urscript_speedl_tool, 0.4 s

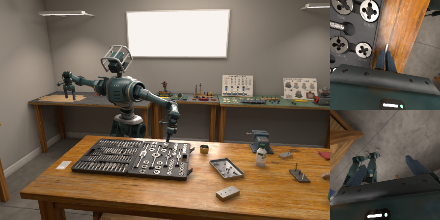R -860 516 2083, 1 100 0, -80 1 60, 110. L 14 731 1612, -25 97 4, 12 -1 99, 5. Base. Camera 756, 0 29 96, 100 1 0

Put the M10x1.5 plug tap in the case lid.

speedl(in_tool([0.000, 0.000, 0.000, 0.00, 0.00, 0.00]), a=5) # right
rq_move(0) # right
speedl(in_tool([0.079, -0.039, -0.078, -0.09, 0.02, 0.38]), a=5) # left
rq_move(254) # left
set_base([0.000, 0.000, 0.000])
